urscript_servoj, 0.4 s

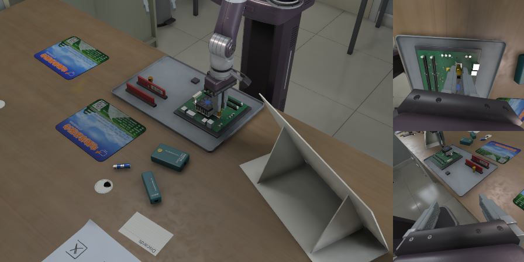R joints 57 23 41 122 67 51 -9, 275 -221 157, 40 70 -59, 88 -48 2, 94. L joints 11 37 31 87 0 25 -103, 459 266 78, 0 0 -100, 100 -5 0, 14. Torso joints 704. Base. Camera 1269 980 1002, -51 -51 -69, -71 70 0
servoj([0.9896, 0.4053, 0.7132, 2.1303, 1.1720, 0.8965, -0.1490]) # right
rq_move(0) # right
servoj([0.1900, 0.6515, 0.5325, 1.5133, -0.0071, 0.4394, -1.7997]) # left
rq_move(216) # left
set_torso([0.704])
set_base([0.000, 0.000, 0.0000])

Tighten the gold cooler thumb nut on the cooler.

servoj([0.1900, 0.6521, 0.5322, 1.5131, -0.0086, 0.4409, -1.8000]) # left
rq_move(176) # left
set_base([0.000, 0.000, -0.0003])
